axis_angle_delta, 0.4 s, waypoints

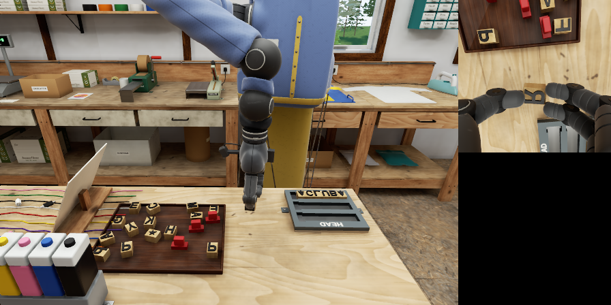R 749 -6 109, -1 -1 -100, -100 -9 1, 26, tips 0 -25 159, 15 24 160, -15 23 160. Base. Camera 1360 93 554, -87 -23 -44, -25 97 0

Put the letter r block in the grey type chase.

position: -3.4 5.6 0.4; rotation: 0.01 0.00 1.00 42.8; gripper: 1.1; thumb: 0.0 0.6 -0.3; index: 0.0 -0.5 -0.2; middle: 0.0 -0.4 -0.2
base: 0.0 0.0 0.0
